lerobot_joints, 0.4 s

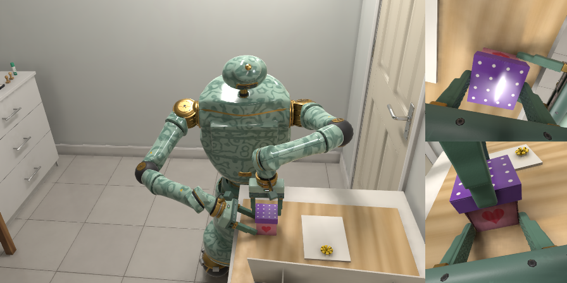R joints 82 29 -69 91 -87 54 -61, 587 42 28, 3 89 -46, 100 -4 0, 68. L joints 125 21 -99 85 -110 107 26, 589 85 87, 1 1 -100, -3 -100 -1, 74. Torso joints 143. Base. Camera 1632 53 1005, -85 -11 -52, -9 99 -5
{"right_j1.pos": 82.4, "right_j2.pos": 28.6, "right_j3.pos": -69.0, "right_j4.pos": 90.7, "right_j5.pos": -87.2, "right_j6.pos": 53.6, "right_j7.pos": -60.5, "right_grip.pos": 62, "left_j1.pos": 125.2, "left_j2.pos": 20.7, "left_j3.pos": -99.3, "left_j4.pos": 84.5, "left_j5.pos": -109.6, "left_j6.pos": 107.4, "left_j7.pos": 26.4, "left_grip.pos": 67, "t1.pos": 143.2, "forward.pos": 0.0, "left.pos": 0.0, "turn_left.pos": 0.0}

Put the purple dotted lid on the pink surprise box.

{"right_j1.pos": 82.4, "right_j2.pos": 28.5, "right_j3.pos": -69.1, "right_j4.pos": 90.6, "right_j5.pos": -87.2, "right_j6.pos": 53.7, "right_j7.pos": -60.6, "right_grip.pos": 57, "left_j1.pos": 124.6, "left_j2.pos": 20.9, "left_j3.pos": -99.4, "left_j4.pos": 84.9, "left_j5.pos": -109.8, "left_j6.pos": 106.7, "left_j7.pos": 26.9, "left_grip.pos": 62, "t1.pos": 143.2, "forward.pos": 0.0, "left.pos": -0.2, "turn_left.pos": 0.0}
